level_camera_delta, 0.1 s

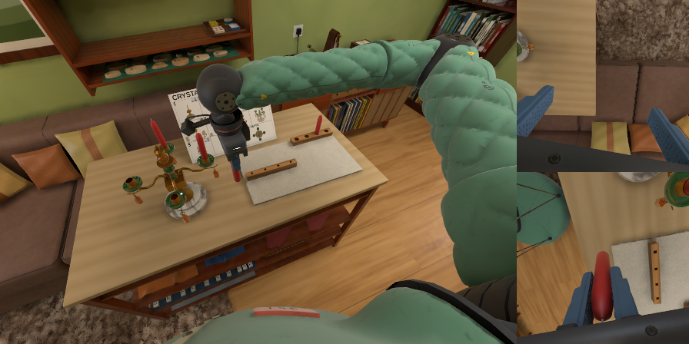R -77 411 367, 0 100 2, -37 -2 93, 19. L -721 149 289, 0 100 0, -99 0 -17, 110. Base. Head -9 50. Camera 705, -3 78 63, 100 3 0

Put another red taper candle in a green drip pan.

R446492480500500500481 L498499498500500500500 B500500500
